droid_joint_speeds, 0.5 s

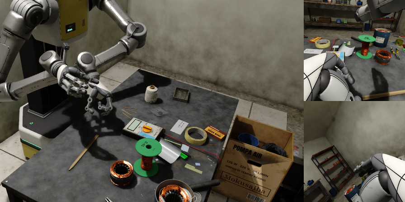R joints -13 36 -6 141 -35 -59 132, 502 -407 254, 96 19 -19, 24 -94 24, 104, tips 9 -10 133, 25 112 135, 7 113 135, -11 113 131. L joints 77 -5 -94 91 19 -77 152, 493 -354 81, 12 -61 -79, -98 -20 0, 16, tips 16 -27 122, 17 -73 124, 7 -47 80, -11 -43 71. Torso joints 467. Camera 1001 -1098 752, -29 78 -55, 90 41 11

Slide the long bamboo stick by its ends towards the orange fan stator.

[0.00, 0.00, 0.00, 0.00, 0.00, 0.00, 0.00, 0.00, 0.000, 0.000, 0.000, 0.000, 0.000, 0.000, 0.000, 0.000, 0.000, 0.000, 0.000, 0.000, 0.10, 0.04, -0.04, 0.10, 0.06, -0.01, 0.09, 0.84, 0.000, 0.000, 0.000, 0.000, 0.000, 0.000, 0.000, 0.000, 0.000, 0.000, 0.000, 0.000, 0.001]
